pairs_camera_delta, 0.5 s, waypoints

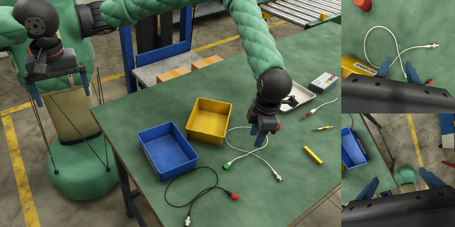R -284 -47 680, -1 74 67, -92 26 -30, 110. L 274 78 822, -1 74 67, 2 67 -74, 40. Camera 680, 0 -74 -67

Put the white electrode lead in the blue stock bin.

R: position x=-1 y=-1 z=+0 rotation rx=+0.0 ry=+0.1 rz=-0.1 | L: position x=-4 y=+51 z=+39 rotation rx=-0.1 ry=+0.4 rz=-0.3
